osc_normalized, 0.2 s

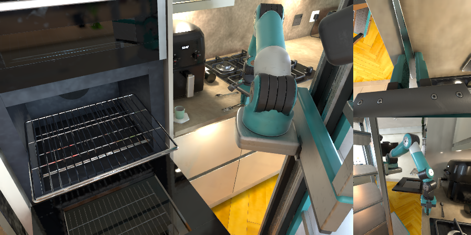R 237 -600 14, 0 0 -100, 67 -74 0, 15. Camera 378 552 704, 15 -80 -59, -98 -19 0

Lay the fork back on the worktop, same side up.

[-0.002, 0.003, -0.007, 0.000, 0.000, 0.000, 1.00]
